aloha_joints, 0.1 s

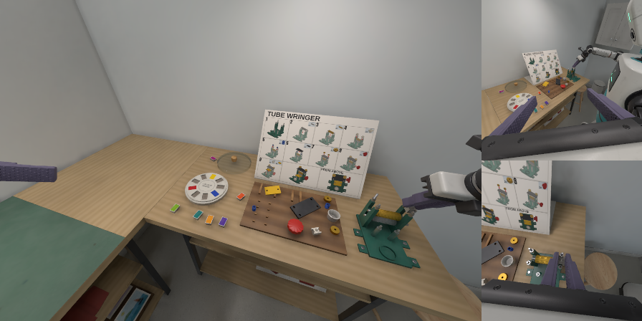R joints 72 83 -67 113 -110 73 43, 502 -442 128, 50 -10 -86, -19 -98 0, 17. L joints -29 56 83 127 -39 91 -12, 261 299 341, 44 -82 -38, -80 -54 25, 128. Torso joints 304. Base. Camera 157 9 489, 81 9 -58, 11 -99 0
[-0.505, 0.984, 1.450, 2.221, -0.677, 1.580, -0.212, 1.00, 1.258, 1.453, -1.161, 1.976, -1.916, 1.276, 0.743, 0.13, 0.304, 0.000, 0.000, 0.000]

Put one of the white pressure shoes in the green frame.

[-0.505, 0.984, 1.450, 2.221, -0.677, 1.580, -0.212, 1.00, 1.241, 1.462, -1.169, 1.982, -1.928, 1.249, 0.750, 0.00, 0.304, 0.000, 0.000, 0.000]
